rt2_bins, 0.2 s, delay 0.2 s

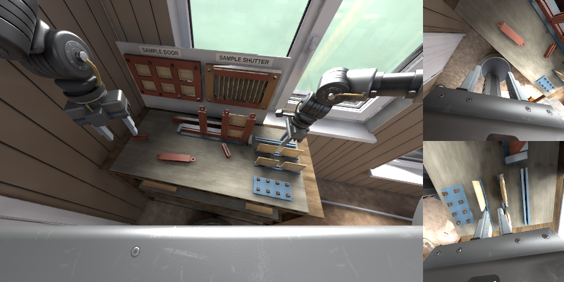R 495 -325 185, 0 11 -99, 98 -20 -2, 19. L 379 260 389, 0 0 -100, 29 -96 0, 56. Base. Head 0 54. Camera 123 0 707, 58 0 -81, 0 -100 0

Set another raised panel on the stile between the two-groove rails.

0 135 107 114 128 126 128 211 128 128 128 128 128 128 124 128 128 128 128 128
